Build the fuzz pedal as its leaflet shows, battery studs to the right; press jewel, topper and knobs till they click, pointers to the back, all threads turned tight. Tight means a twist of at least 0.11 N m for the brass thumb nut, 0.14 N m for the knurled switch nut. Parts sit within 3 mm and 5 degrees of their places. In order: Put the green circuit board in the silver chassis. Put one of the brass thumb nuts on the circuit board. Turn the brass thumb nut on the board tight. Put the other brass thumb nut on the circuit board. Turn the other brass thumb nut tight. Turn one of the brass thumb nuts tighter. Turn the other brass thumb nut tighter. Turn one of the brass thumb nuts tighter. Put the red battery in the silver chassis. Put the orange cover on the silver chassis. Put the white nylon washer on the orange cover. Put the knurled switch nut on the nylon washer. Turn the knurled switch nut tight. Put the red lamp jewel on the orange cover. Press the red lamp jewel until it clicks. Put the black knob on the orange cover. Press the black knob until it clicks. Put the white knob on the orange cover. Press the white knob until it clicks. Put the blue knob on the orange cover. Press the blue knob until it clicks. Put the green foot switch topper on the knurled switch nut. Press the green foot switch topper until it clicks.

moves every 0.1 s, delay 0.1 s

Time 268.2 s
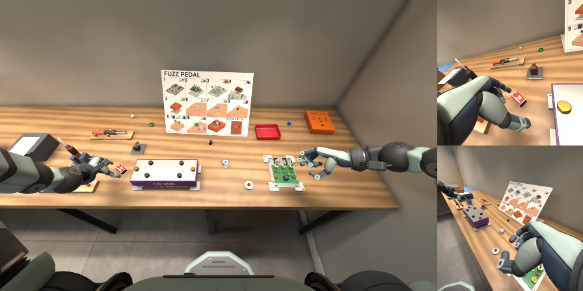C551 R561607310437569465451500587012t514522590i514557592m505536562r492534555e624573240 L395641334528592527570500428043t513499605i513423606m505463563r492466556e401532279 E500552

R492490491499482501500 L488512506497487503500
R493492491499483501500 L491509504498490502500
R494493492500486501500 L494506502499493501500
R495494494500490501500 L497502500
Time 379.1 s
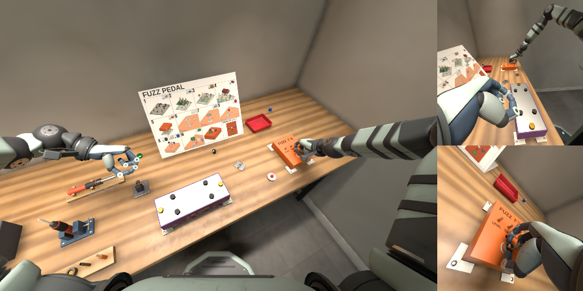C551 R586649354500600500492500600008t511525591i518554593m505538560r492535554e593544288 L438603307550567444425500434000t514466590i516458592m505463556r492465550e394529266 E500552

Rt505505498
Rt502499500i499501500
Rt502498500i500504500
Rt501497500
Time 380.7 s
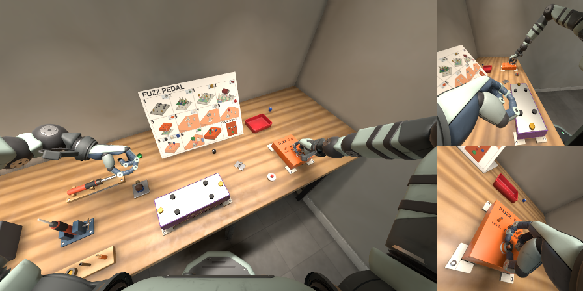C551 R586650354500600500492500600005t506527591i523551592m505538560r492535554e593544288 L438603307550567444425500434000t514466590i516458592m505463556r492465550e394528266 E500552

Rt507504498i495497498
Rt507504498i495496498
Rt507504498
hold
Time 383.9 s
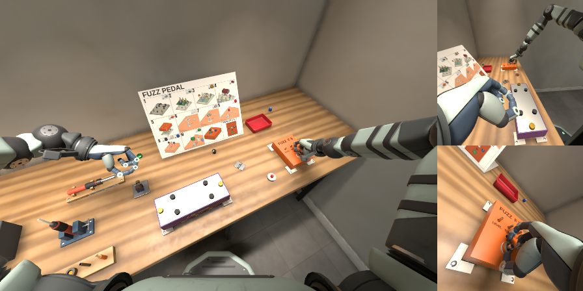C551 R586650354500600500492500600011t506523590i525556592m505538560r492535554e592544288 L438603307550567444425500434000t514466590i516458592m505463556r492465550e394528265 E500552

Rt501506499i498493498
Rt505508499i496493498
Rt505505499
Rt505504499i497497499
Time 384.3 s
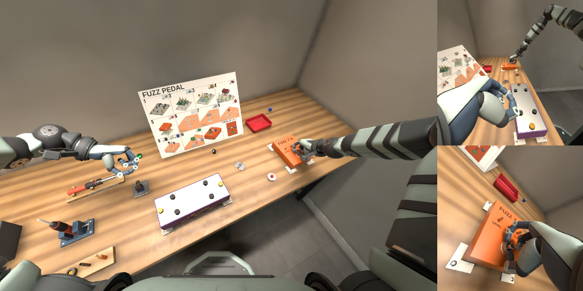C551 R586650354500600500492500600004t504528590i524550591m505538560r492535554e593544288 L438603307550567444425500434000t514466590i516458592m505463556r492465550e394528266 E500552

Rt505503498i496497498
Rt506503498i496497498
Rt507503498i496497498
Rt507504498i495497498
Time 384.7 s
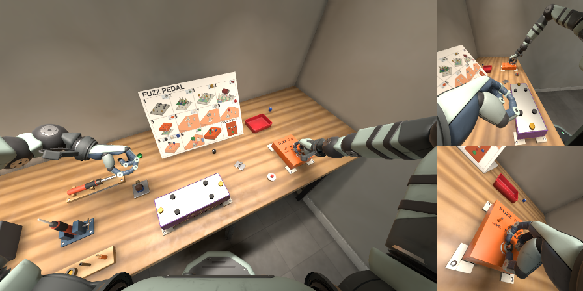C551 R586650354500600500492500600006t507526590i522552592m505538560r492535554e593544288 L438603307550567444425500434000t514466590i516458592m505463556r492465550e394529266 E500552

Rt507504498i495496498
Rt507504498i496495498
hold
Rt503499499i499500499
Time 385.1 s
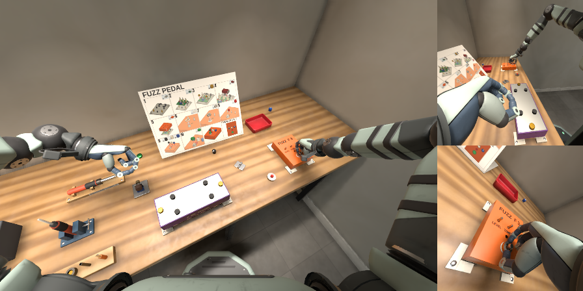C551 R587650354500600500492500600008t514525590i516554593m505538560r492535554e593544288 L438603307550567444425500434000t514466590i516458592m505463556r492465550e394529266 E500552

Rt502498499i499503499
Rt502497500i499505500
Rt498497500i501504500
Rt493499500i506501500
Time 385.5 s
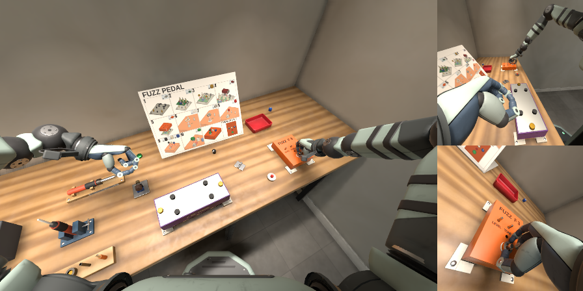C551 R586650354500600500492500600013t516522590i515557592m505538560r492535554e593544288 L438603307550567444425500434000t514466590i516458592m505463556r492465550e394528265 E500552

Rt488501500i510497500
Rt488503500i510496500
Rt493504500i505495500
Rt500506500i501494499
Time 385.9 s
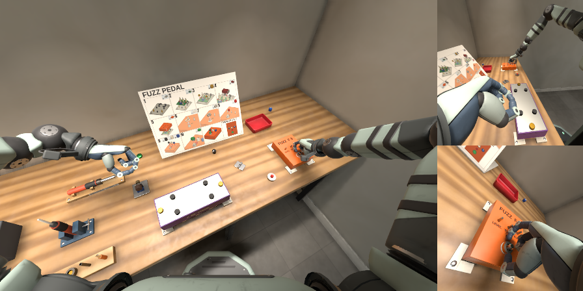C551 R586650354500600500492500600010t503523590i525555592m505538560r492535554e593544288 L438603307550567444425500434000t514466590i516458592m505463556r492465550e394528266 E500552

Rt504507499i496492498
Rt505507499i496493498
Rt505504499i497496499
hold
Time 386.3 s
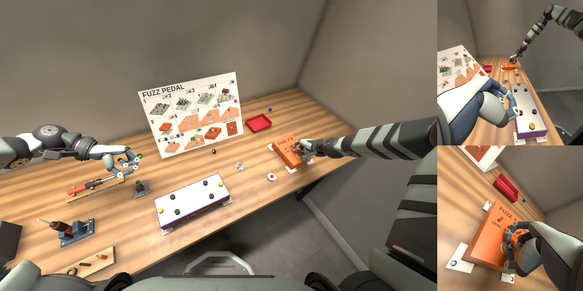C551 R586650354500600500492500600003t504528590i524550592m505538560r492535554e593544288 L438603307550567444425500434000t514466590i516458592m505463556r492465550e394528266 E500552

Rt506503498i496497498
Rt507503498i495497498
Rt508503498i495497498
Rt508504498i495497498
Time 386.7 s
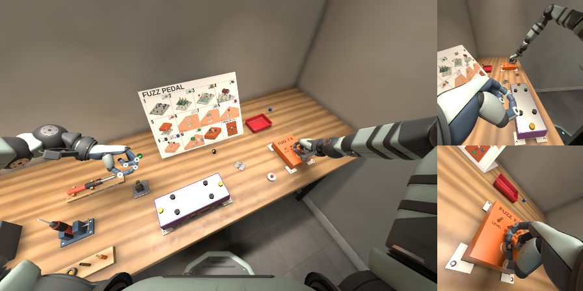C551 R586650354500600500492500600006t508526591i521552593m505538560r492535554e593544288 L438603307550567444425500434000t514466590i516458592m505463556r492465550e394528266 E500552

Rt507504498i495496497
Rt506504498
Rt505505498
Rt502498500i499501500
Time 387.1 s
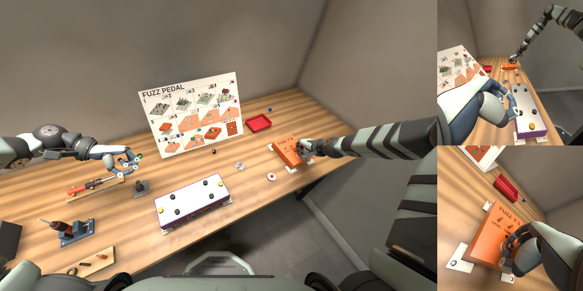C551 R587650354500600500492500600008t514525590i515554592m505538560r492535554e593544288 L438603307550567444425500434000t514466590i516458592m505463556r492465550e394529266 E500552

Rt502497500i500504500
Rt500497500
Rt495498500i504503500
Rt490500500i509499500
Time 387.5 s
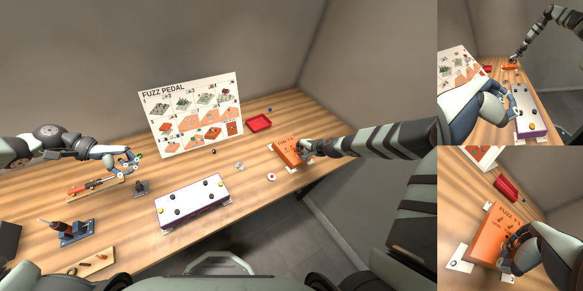C551 R586650354500600500492500600013t516522590i515558592m505538560r492535554e593544288 L438603307550567444425500434000t514466590i516458592m505463556r492465550e394528265 E500552

Rt487502500i511496500
Rt491503500i508495499
Rt497505500i502495499
Rt503507499i498493498
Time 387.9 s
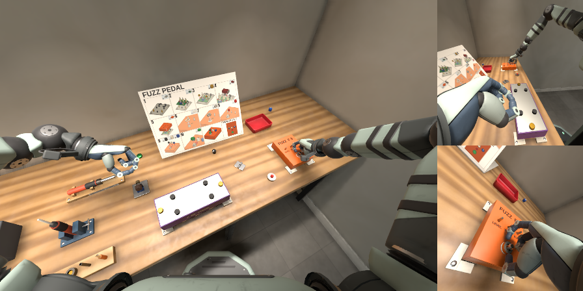C551 R586650354500600500492500600009t503524590i526554592m505538560r492535554e593544288 L438603307550567444425500434000t514466590i516458592m505463556r492465550e394528266 E500552

Rt505508498i496493498
Rt505505499i496495499
Rt505504499
Rt506503498i496497498
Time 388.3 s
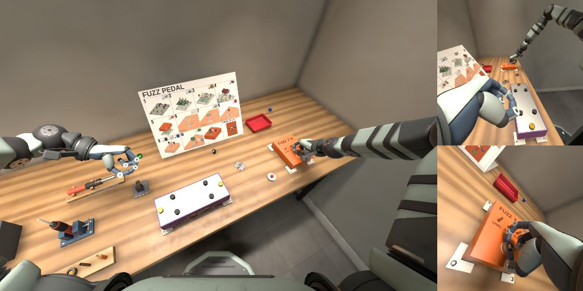C551 R586650354500600500492500600004t505527591i524550592m505538560r492535554e593544288 L438603307550567444425500434000t514466590i516458592m505463556r492465550e394528266 E500552

Rt507503498i496497498
Rt507503498i495497498
Rt507504498i495497498
Rt507504498i496496498
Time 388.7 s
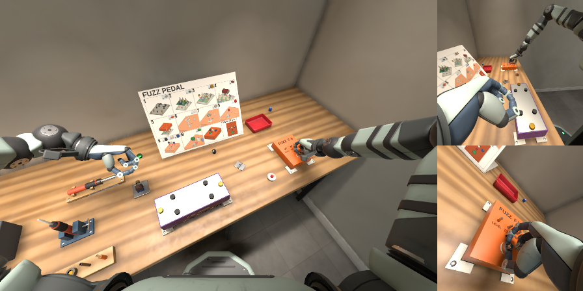C551 R586650354500600500492500600007t509526591i520553593m505538560r492535554e593544288 L438603307550567444425500434000t514466590i516458592m505463556r492465550e394528266 E500552

Ri497495498
Rt505505498
Rt503499499i498501499
Rt503498499i499504499
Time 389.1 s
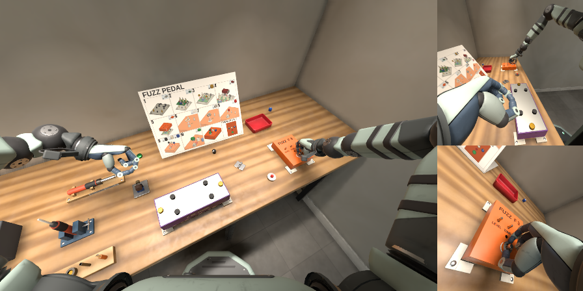C551 R586650354500600500492500600009t514524591i515554593m505538560r492535554e593544288 L438603307550567444425500434000t514466590i516458592m505463556r492465550e394528266 E500552

Rt501497500i499505500
R500500499t497498500i502503500
Rt492499500i508500500
Rt488502500i511497500
